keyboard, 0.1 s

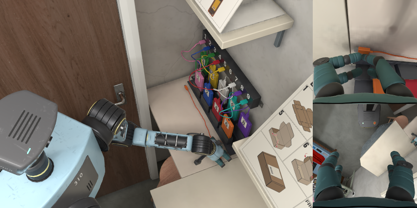R -129 675 121, 0 100 0, 49 0 87, 112, tips 19 -66 131, 19 66 131, -19 66 131, -19 -66 131. L 204 1221 634, 46 85 27, -51 0 86, 0, tips 1 -1 132, 19 -13 106, -19 -13 105, -19 13 106. Base. Camera 1240, -5 80 60, 100 6 0

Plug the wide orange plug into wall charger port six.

L> a8 s3
